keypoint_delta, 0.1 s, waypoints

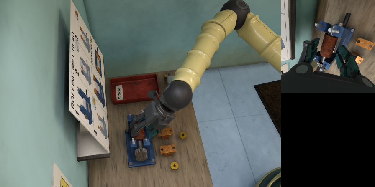R -29 983 492, -49 87 -6, 87 49 10, 62. Camera 1143, -3 84 55, 100 4 0

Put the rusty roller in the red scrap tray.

R490522499498498498497499501
